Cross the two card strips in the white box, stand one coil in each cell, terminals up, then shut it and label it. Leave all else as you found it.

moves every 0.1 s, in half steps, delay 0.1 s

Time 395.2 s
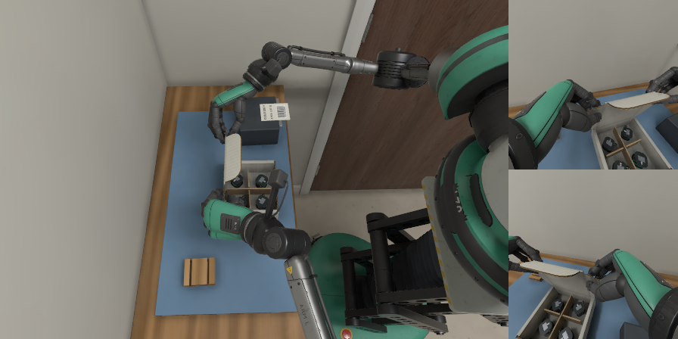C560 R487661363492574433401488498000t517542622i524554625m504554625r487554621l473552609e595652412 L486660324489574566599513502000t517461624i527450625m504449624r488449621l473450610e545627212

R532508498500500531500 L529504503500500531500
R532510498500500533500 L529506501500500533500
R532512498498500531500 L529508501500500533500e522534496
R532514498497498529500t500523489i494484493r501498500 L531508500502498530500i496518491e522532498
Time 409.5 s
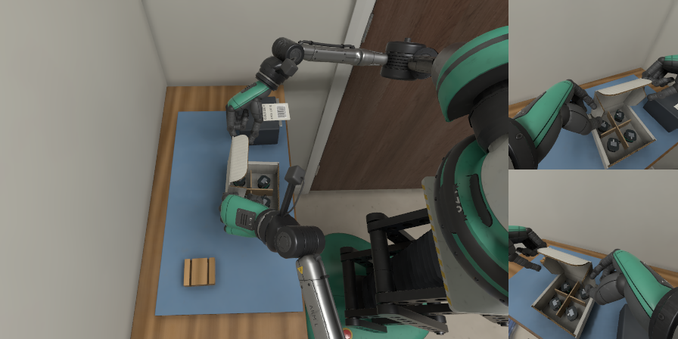C560 R498661362504578438401496488004t516534623i516561624m506544573r490540565l479539558e598647417 L496661325503578562599505490008t515470625i515437625m507457574r490460566l479461560e546628211

Rm500500497r500500497l501501498 Li500498501
Rt500502500i500498500m500500497r500500497l500500498 Lt500501500
Rt499494503i499506503m500500497r500500497l500500498
R499500496t499492503i499508504m500500505r500500505l500499504 L498500502t500498499i500501500
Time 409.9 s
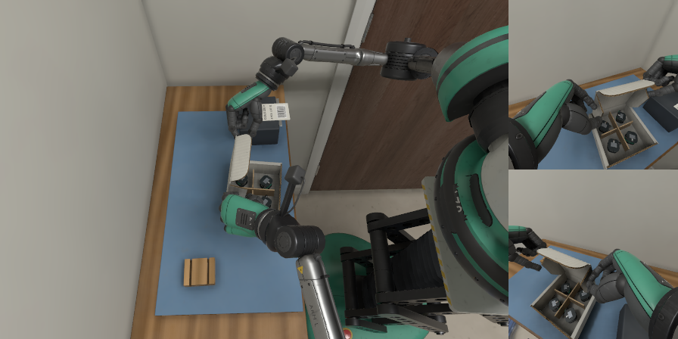C560 R498661362504578438401496488000t516541621i517553622m507544569r490540561l479540555e598647417 L496661325503578562599505490006t515469625i515438625m506457574r490459566l479461560e546628211

R497500496502500500500t499496502i499506503 L496500503498500500500t500493499i500505499m500500499r500500499l500500499
R495500495t500505499i500500501m500500503r500501503l500500502 L494500503t501489497i502510497m500500497r500500497l500500497
R493500495504502499500t501512497i501494498m500500497r500501498l500501498 L494502503496500499500t501486496i502514495l501500497
R493502495504506499500t501509498i501496499m500500497r500500497l501500497 L494500503496496499500t500493498i501508498m500500497r500500497
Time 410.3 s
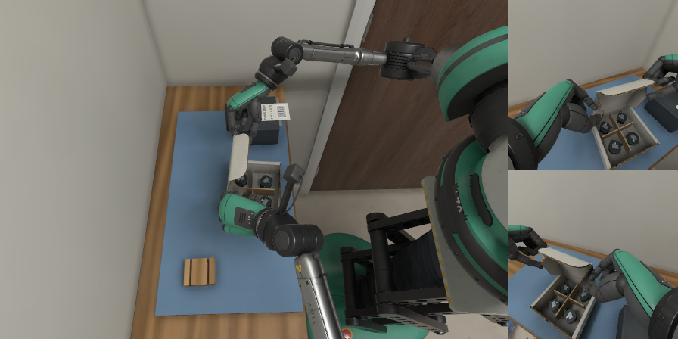C560 R497660362504579439401496488000t515536624i516555624m507543573r490540565l479539559e598647417 L495661325502579561599505490000t515463624i516441625m506457573r490459565l478461559e546628212

R499502496502518500500t501509497i501494498m500500497r500500497l501501497 L499498504498482498500t500494498i501506498m500500497r500500497l501499498
R503502495500530498500t500503499i500499500m500500497r500500497 L503498504500468500500t500499500i500501500m500500497l501500498
R505500495500536498500t500499500i499503501m500500497l500500498 L505500505500462500500t500503501i500497501m500500497r500500497l500500498
R505500495502538498500m500500497r499501498l500501498 L505498505500462500500t500502501m500500497r500500497l500500498
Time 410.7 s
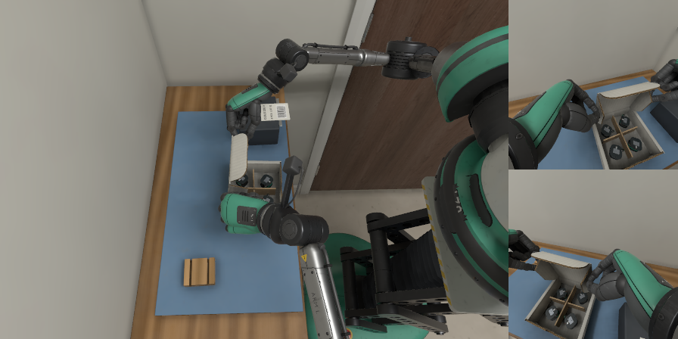C560 R496661362496580440400497502000t515541623i517553623m507544568r491540561l479540555e599647417 L494661325495580560600504504000t516459622i517447623m506457569r490459561l479460555e545629214

R503504495502536498500l500501499 L503500504500464500500t500499500i500501500m500499499r499499498
R501504494500534500500t500504499i500498499m499500500r499501500l500501500 L500502502500466498500t501493498i501507498m500499499l500499499e489510537
R501504494500534500500t501509497i501493497m500501500r500501500 L500502502500466498500t502491497i501509497m500499498r500499498l500499499
R501500496502528498500t501511497i501491497m500501498r500501498l500500499 L500500502498470498500i501509497m500500497r500499498l500499498
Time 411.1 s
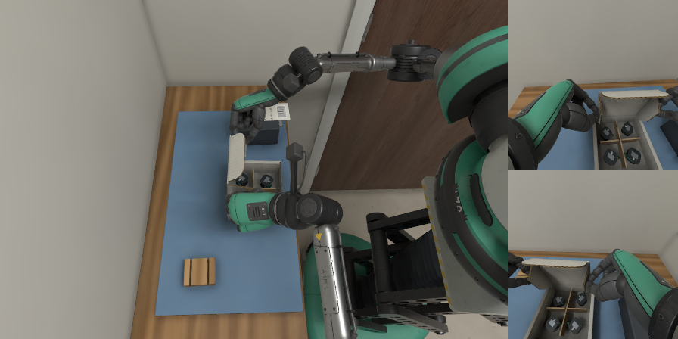C560 R496661361482581444404497526000t515541623i516554624m506544567r490541560l479541554e602648416 L495661326482581556596502528000t514458622i517447624m506456567r490459559l479460553e543633221

R500500498l500501498 L498500500498484498500t502492497m500500497r500499498
Rt502508497m500500497r500501497 Lt501505502i499496502m500501507r500501506l501502505
Rt501498502i500502502m500499509r500499508l501498507 L496500499498500500500t501501502i500499502m500501510r500502509l501502508
Rt501499502i500500502 Li500500501
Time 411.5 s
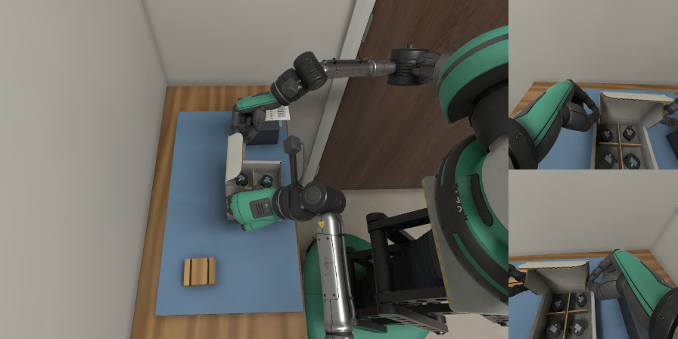C560 R496661361478582446406498535000t514543623i517554624m507545565r490542558l478542552e602650414 L494661326477581553593502537000t514458622i517447624m506456565r490458558l479459553e542634226

Ri500499501 Lt501499501i500504500l500500503
R500500500i500496500l500500502
Rt502506498i501493497r500500499 Lt502493498i501509497m500500499r500499498l500500499
R502500498500502502500t502511496i502487495m500500497r500500497l500500497 L502500502502498500500t503487495i503515494m500500497r500500497l500500497
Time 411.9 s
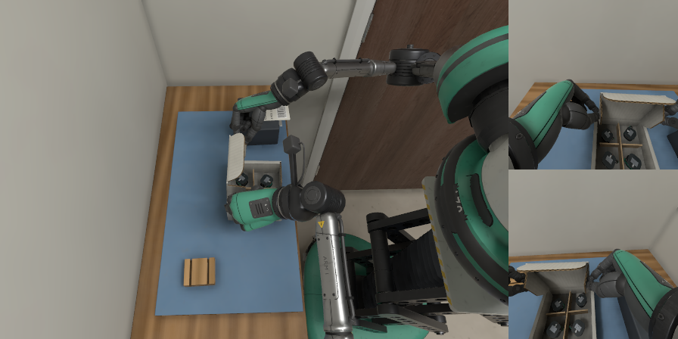C560 R496661361478581446406498535000t514542624i516554626m507544574r490541566l479539560e602650414 L494661326477582553593503536000t513459624i516447626m506457574r490460566l479461560e542634226

Rt503516494i503484493 Lt503485495i503515494r500500497l501500497
R498500498502500500500i503485494m500500497r500500497 L500500502500500500500t502495498i501505498m500500497r500500497
R494500499504496497500t503514495m500500498l501500498 L494498499496504499500t502498499i500503499m500500498l501500498
R492498500506494497500t502508497i501490496m500499500r500500499l501500500 L492498500495508497500t502501500i499501500m500500499r500500499l500499500
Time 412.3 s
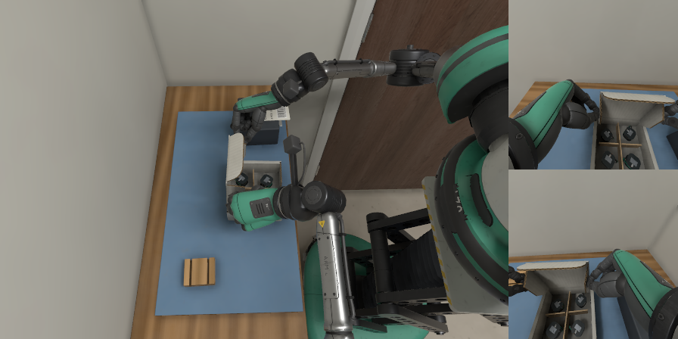C560 R496661361478582447407498536000t514544624i517553626m507544571r490541563l479539557e602651414 L494661326477582553593502537000t513457624i518448625m506457571r490460562l479461557e542634226

R492498500506492497500t501499500i499498499m500500502r500500502l500500502 L489498498495508497500t502503500i499497500m500500503r500500502l500500502
R492498500506492497500t501490501i499506500m500500504r500499503 L491500498495508497500t502508500i499492500m500500504r500499503
R492500501504492497500t502495500i500503500r500500502 L492500500495508497500t502504500i499496500r500499503l500501502
R492498501504492497500t502490500i499507500r500500502l500500502 L492500501495508497500t502509501i498492500r500500502l500500502
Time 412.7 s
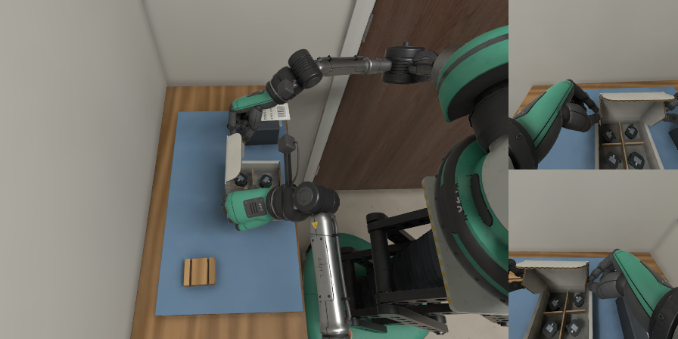C560 R495661361483584449405499530000t513540624i517555625m507543573r490540564l479539558e599649415 L493661325482584551595501531000t513462623i517444625m506457573r490460564l479461558e541632225

R492498500504492497500t502494500i499502500 L492500500495508497500t503506501i499496500
R492498500506492497500t503489500i499507500 L492500500495508497500t503511501i499493500
R492498500506492497500t503493501i499503500 L492500501495508497500t504506501i500497500
R493500497504488497500t503488500i499508500 L496500503495512497500t503510500i499493500
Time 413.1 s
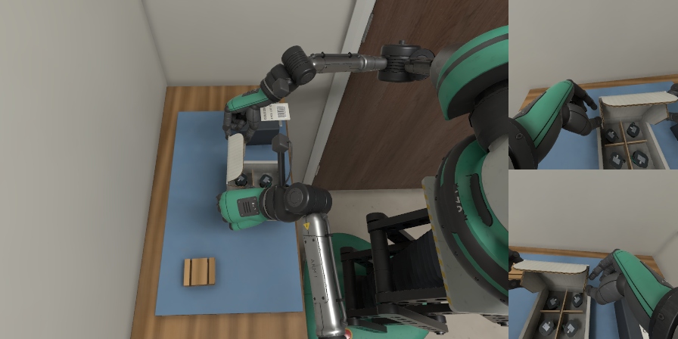C560 R493661361487586451403500525004t513533624i516559625m507544574r490540566l479539560e596648415 L491661325486586549596500526006t514469624i515439626m506457574r490460566l479461559e541631225

R497500496502482498500t503493500i499503500 L499500504497518496500t504506500i500497500
R497498496502476498500t504490500i500506500 L499500504499524496500t504508500i500494500
R497498494501474496500 L497498507499528496500t504506500i500497500
R497500493501472496500 L497500507499530496500e498484488
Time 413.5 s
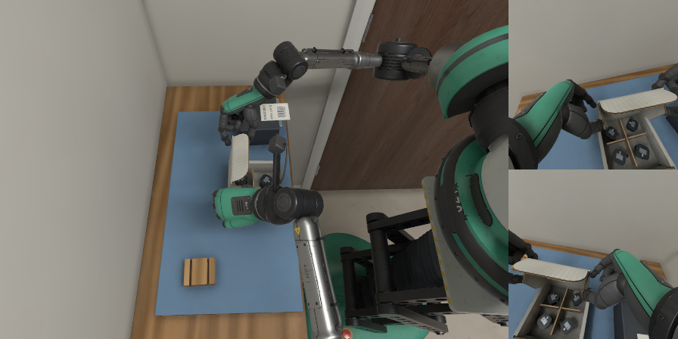C560 R493661361495587451401501513016t514523624i515565625m507544574r490540566l479539560e593647416 L491662326495587548599498514016t515476624i515434626m506457574r490460566l479461560e540630224

R499500492501470496500t503498501 L497500507499530494500t503502500
R499500492503470495500t503500501 L497502507497530494500
R499500492503470493500t503502501 L497500507497530494500t503499501
R497500493503470493500t502503500 L499500506497530494500t502498501
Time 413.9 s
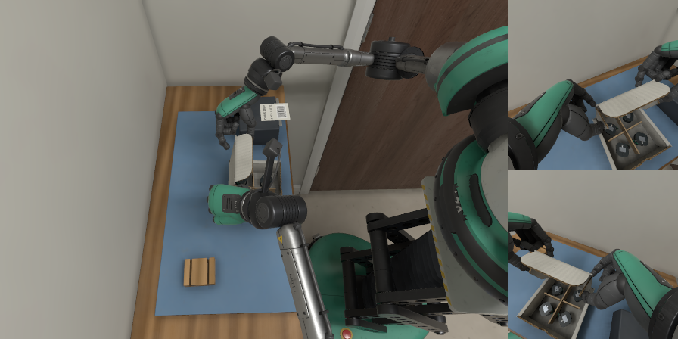C560 R492661360508588453400505492022t515519624i515568625m507544574r490540566l479539560e588645415 L490662327508588547600495493021t515480624i515431626m506457574r490460566l479461560e540627222

R497500493501472496500t502503500 L499500506499530494500t502497501
R497500493501472496500t502504500 L497500507499528496500t502497500
R499498494501474496500t502504500 L497500507499526496500t502497500
R499498494502480498500t502504500 L499500506499520496500
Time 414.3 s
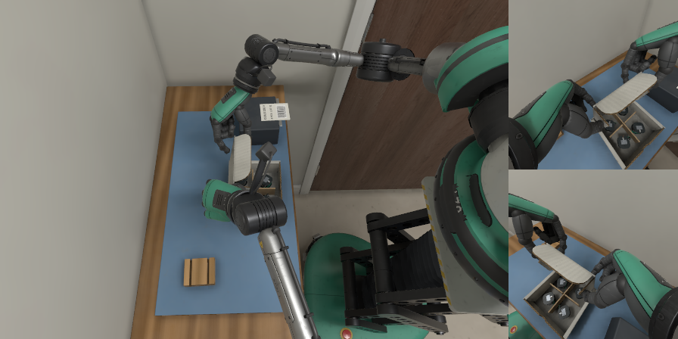C560 R492662358522588458405509469019t515522625i515569625m507544574r490540566l479539560e581644412 L490662328522588542595491470018t515477625i515431626m506457574r490460566l479461560e539625223

R499500496502486498500 L501500506499514496500t502497500
Rt503503500
L502498502500502500500
hold
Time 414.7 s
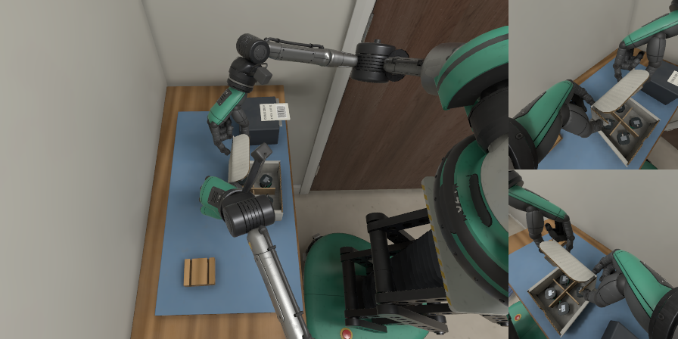C560 R492662358527588461409511461017t515524625i515569625m507544574r490540566l479539560e577644410 L490662329527588540592489462016t515475625i515431626m506457574r490460566l479461560e538625224

Rt502503499
L500500500
hold
hold
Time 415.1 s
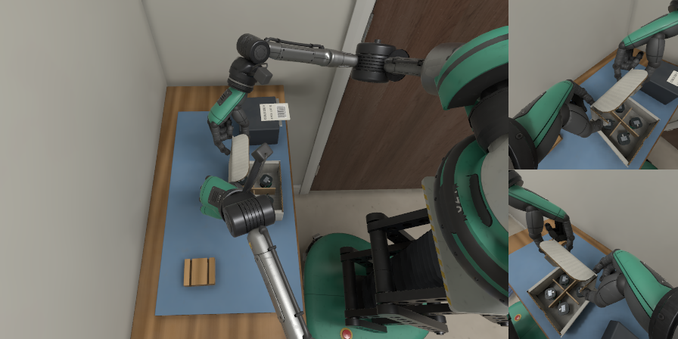C560 R492662358527588461409511461016t515525624i515569625m507544574r490540566l479539560e577644410 L490662329527588540592489461016t514475625i515431626m506457574r490460566l479461560e538625224

R521504502497500505500t502500500i500502500 L520502500501494506500t503501500i499498500
R540510505496500511500t502499500 L539506503504492511500
R545516504495500515500 L547512501505492515500t504502499e517512472
R539518503493500518500t502497500i500502500 L541516501507494517500i500498500e518514474
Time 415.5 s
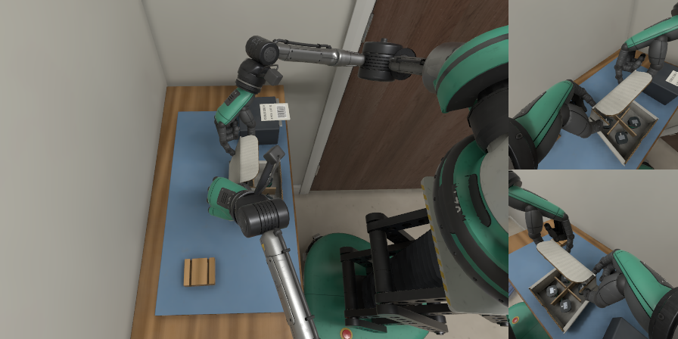C560 R497663358523588459408505461017t515525624i515570625m507544574r490540566l479539560e582645413 L494663329521588542593495464018t514476625i515430626m506457574r490460566l479461560e540626222

R531522502493502516500t502497500 L533520500507496517500t504502499i500498500
R527526501492502514500 L526526499507498515500
R523524502492500514500t502498500 L522524500507500515500t502501500
R519524503495498515500t502497500i500502500 L520524500505500515500t501502501i500498500
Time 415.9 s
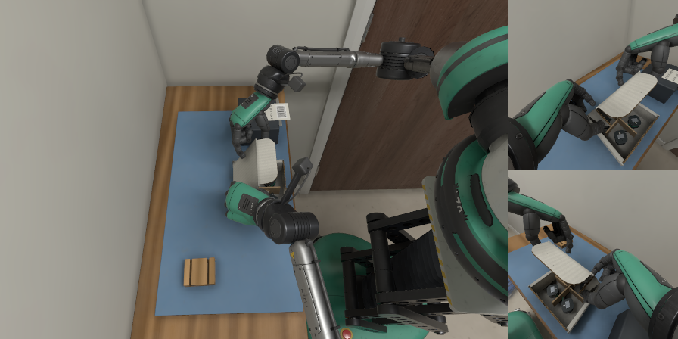C560 R503668359512588454408493462021t516521624i515572625m507544574r490540566l479539560e595647416 L501667329510588546594507466022t517479624i515428626m506457574r490460566l479461560e544629217

R516524501495498515500t501497500 L518522499505502515500t500502501i500498500
R514524501494496513500i499502500 L514520499507502513500
R513522502494496511500 L510520498507504513500
R509522502494496511500t500498501i499502500 L510520500504504511500t500501500i500498500
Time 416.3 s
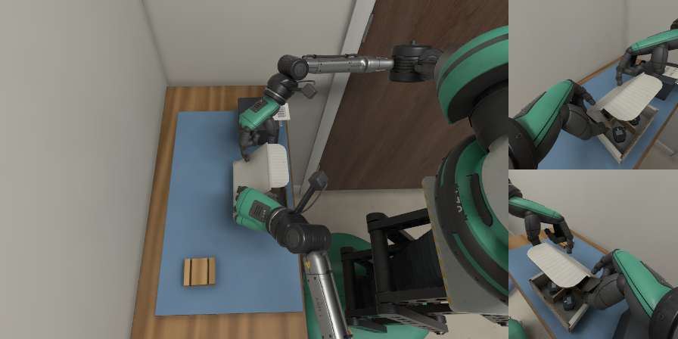C560 R506672359504587451410482460026t516519624i515575625m507544574r490540566l479539560e603649416 L504671329502587550592518465026t516482624i515426626m506457574r490460566l479461560e548634214

R507518503496494509500i500501500 L508518499504506509500
R505516503497492505500 L504514497503508506500i500499500
R500510502500490500500 L502508498500512500500t500499500
R498504502503488495500t500501500i500499500 L500504498497512496500
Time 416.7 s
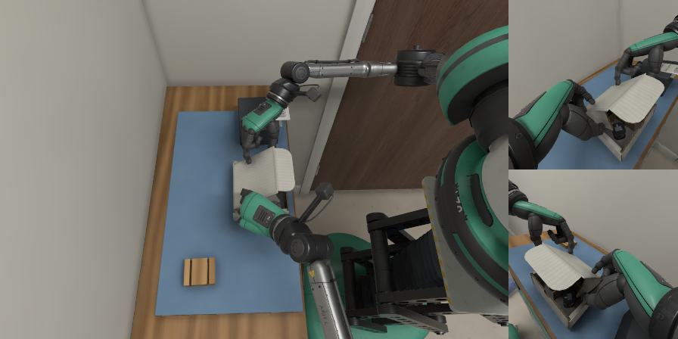C560 R507675359501586448413476457029t515517625i515577625m507544574r490540566l479539560e607651414 L505675329499586551589524462027t516483624i515424626m506457574r490460566l479461560e550637212

R496502503505486495500t500502500 L498502498497514494500
R498502502503486495500t500505499i500496499 L496502499497514494500t500499500
R498504502503488493500t501509499i501492499m500500497r500500498l500500498 L498502498497514494500
R498504502503488493500t500501500i500498500m499500500r500500501l501500500 L500500498497512494500i500501500
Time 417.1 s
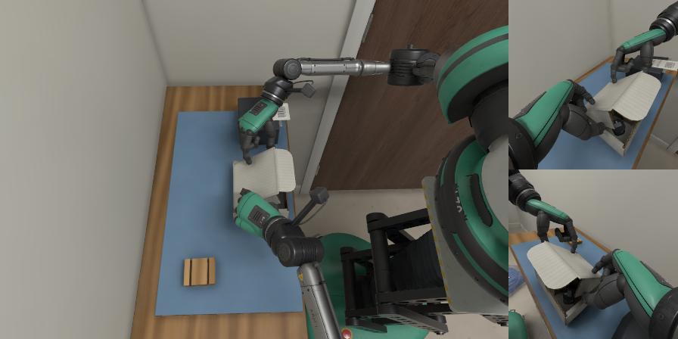C560 R507676360509587451417479448026t515519624i515576625m507544574r490540566l479539560e603651414 L505675328508587549585520452026t516482624i515424626m506457574r490460566l479461560e548633211

R498502502503488495500r500500501 L499500496497512494500e486470501
R500502502503488495500m500500502r500500501l500500501 L500500498497510496500
R500502502 L500502498498506498500
Ri500498500 L500500500
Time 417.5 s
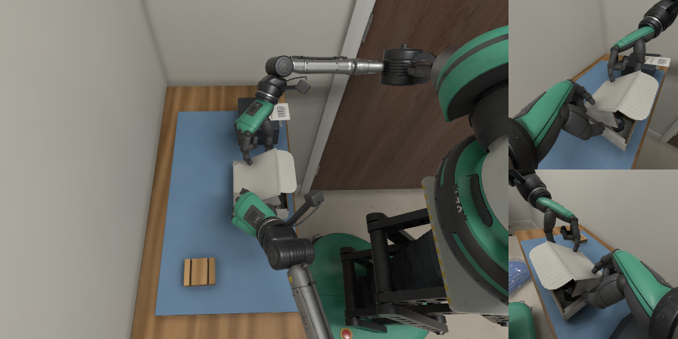C560 R507676361516587453421483441026t515520625i515576625m506544574r490540566l479539560e598650414 L505675328514587547582517445026t516482624i515424626m506457574r490460566l479461560e546628211

Ri500497500 Li500501499
hold
R500498502t500497500i500499500 Li500501499
R503482506t500493500i500504500 Li500501500
R506464509504502499500i500505500
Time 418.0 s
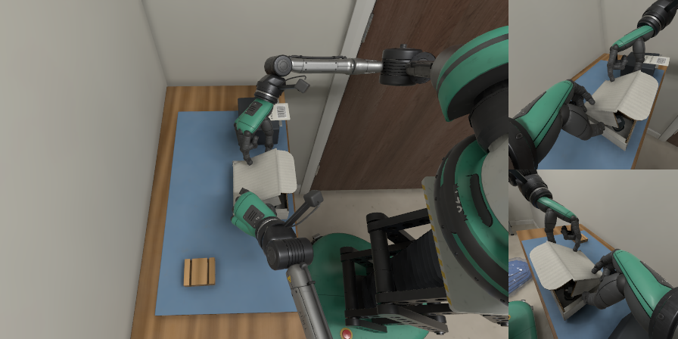C560 R507676361517587453421483441027t515518625i515577626m506544574r490540566l479539560e597650414 L505675328514587547582517445026t516482624i515425625m506457574r490460566l479461560e546627212

R509454504509506494500 Li500500501
R512454498516512489500i500502500
R512460490522518486500
R510464486527520483500
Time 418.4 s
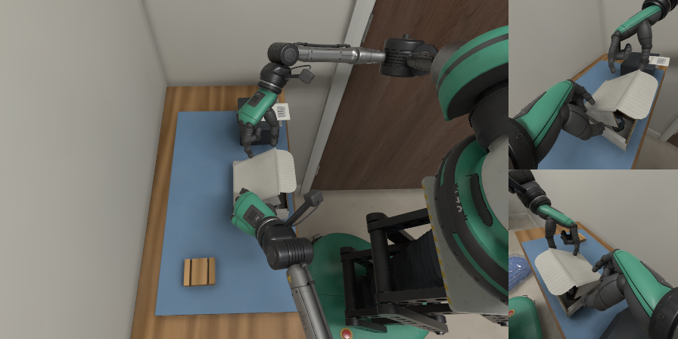C560 R509667362519590460417492445035t515513625i515581626m506544575r490540566l479539560e597645418 L505675328514587547582517445026t516482624i515425626m506457574r490460566l479461560e546627212

R505470485527522483500 Li500501500
R503476483527522483500
R504486477529520482500
R506492466529520482500
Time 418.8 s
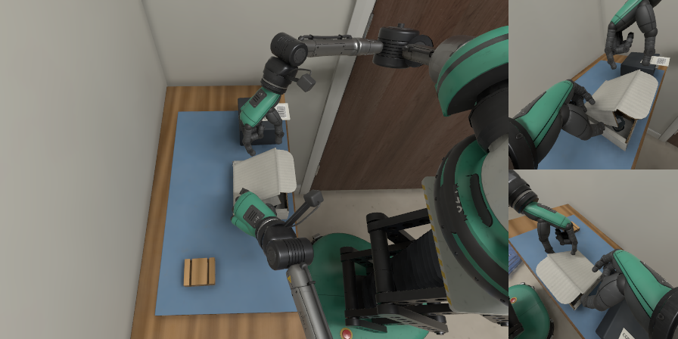C560 R510662359525594475410513458035t515512625i515581626m506544575r490540566l479539560e592639420 L505675328514587547582517445026t516482624i515425626m506457574r490460566l479461560e546627212

R511500451527520481500
R515504440525520483500
R515508438524516485500 Li500501499
R516510446518512488500
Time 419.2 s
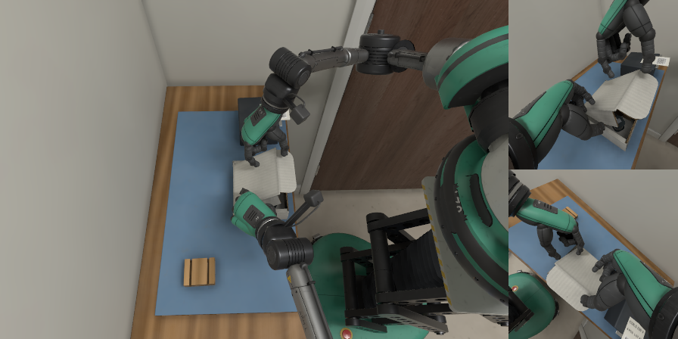C560 R513662349534593489408531476035t515512625i515581626m506544575r490540566l479539560e579640414 L505675328514587547582517445026t516482624i515425626m506457574r490460566l479461560e546627212

R514514465512506488500
R512516486506502487500
R509516496504498487500
R510516500502498487500 L500498498t499503500i500498501
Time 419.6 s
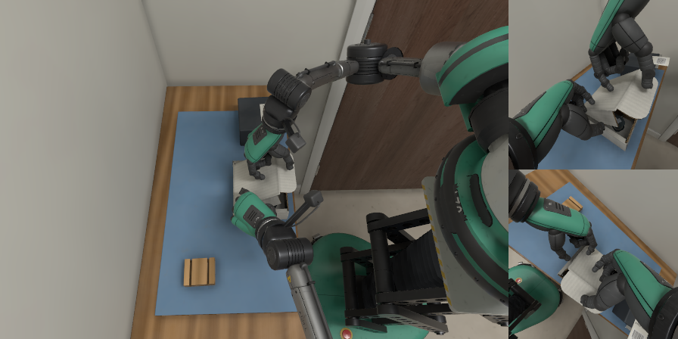C560 R516665343542590495410541482035t515512625i515581626m506544575r490540566l479539560e572642408 L505675328514587547582517445026t516482624i515425625m506457574r490460566l479461560e546627212

R510516500502498487500 L489488494500502498500t499505500i500495501
R510516500502498489500 L476482490497506496500
R506510499501498494500 L464492494489514496500
L458508502482522493500t500501500
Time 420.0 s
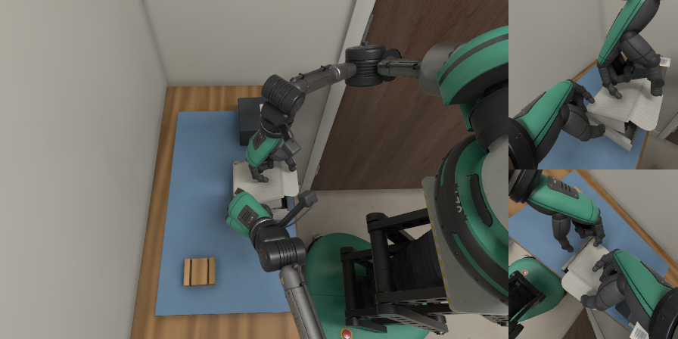C560 R518667343549587497414548482036t515512625i515582625m506544575r490540566l479539560e571643407 L502673326517588545580514442032t515486624i515420626m506457574r490460566l479461560e545624212

Ri501498500 L452518507480528492500
L451522509480530490500
L457524510480530490500
Ri500498500 L467528510482528491500
